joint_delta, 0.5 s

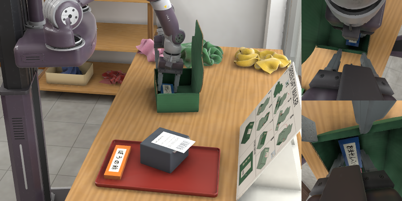R joints -30 59 25 69 6 32 -64, 421 38 27, -11 0 -99, 99 -2 -11, 54. L joints 6 26 64 67 48 36 -139, 422 128 85, -1 -44 -90, -100 2 0, 60. Torso joints 793. Base. Camera 262 -1771 896, 5 89 -45, 100 -5 0

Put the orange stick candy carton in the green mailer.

R501502501498502497497506 L495509500496498489507500 B500500500
